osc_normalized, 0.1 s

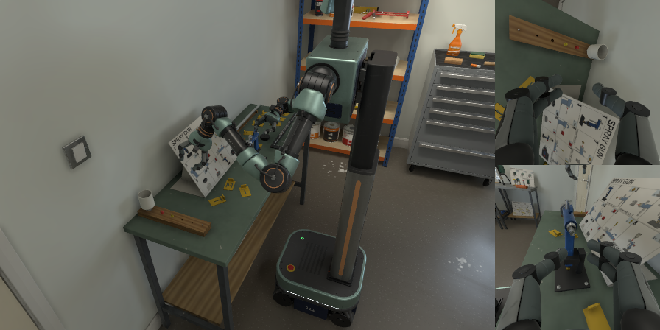R 416 -135 152, 20 95 -23, 97 -17 16, 29, tips 0 -24 146, 12 22 147, -12 22 147. L 511 390 264, 48 17 -86, 85 15 50, 45, tips 0 32 145, 12 -31 146, -12 -31 146. Base. Camera -146 1271 979, 34 -75 -57, -92 -40 -3

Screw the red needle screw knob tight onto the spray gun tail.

[0.048, -0.019, -0.059, -0.170, -0.086, 0.056, 0.37, 0.000, 0.000, 0.000, 0.000, 0.000, 0.000, 0.000, 0.000, 0.000, 0.000, 0.000, 0.000, 0.000, 0.000, 0.000, 0.28, 0.000, 0.000, 0.000, 0.000, 0.000, 0.000, 0.000, 0.000, 0.000, 0.000, 0.000, 0.000]
